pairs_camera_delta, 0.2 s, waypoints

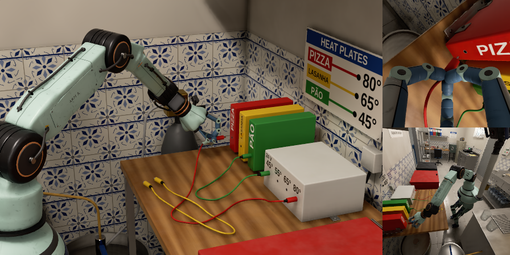R 79 35 1940, 66 60 45, 59 -4 -81, 1, tips 0 -9 133, 4 3 130, -8 7 134. Base. Camera 817, 0 -93 -37

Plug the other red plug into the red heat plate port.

position x=+7 y=-2 z=+2 rotation rx=-0.1 ry=+1.6 rz=+1.3 grip=-1 thumb thumb_x=+0 thumb_y=+11 thumb_z=-8 index index_x=-10 index_y=-6 index_z=-7 middle middle_x=+15 middle_y=-11 middle_z=-13 | base forward=+0 left=+0 turn_left=+0.0
